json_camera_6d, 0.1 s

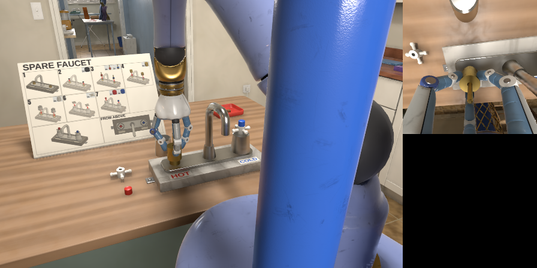R -72 34 805, 0 91 42, 97 10 -23, 32, tips 0 -24 146, 21 11 146, -21 12 146. Base. Camera 1290, -1 -91 -41
{"arm": {"position": [-0.072, 0.034, 0.805], "rotation": [0.251, -0.403, 0.880, 0.968, 0.100, -0.230], "gripper": 0.032, "thumb": [0.000, -0.024, 0.146], "index": [0.021, 0.011, 0.146], "middle": [-0.021, 0.012, 0.146]}, "base": [0.000, 0.000, 0.000]}

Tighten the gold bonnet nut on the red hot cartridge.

{"arm": {"position": [-0.071, 0.034, 0.804], "rotation": [0.579, -0.342, 0.740, 0.815, 0.237, -0.528], "gripper": 0.017, "thumb": [0.000, -0.012, 0.141], "index": [0.006, 0.004, 0.139], "middle": [-0.007, 0.001, 0.139]}, "base": [0.000, 0.000, 0.000]}
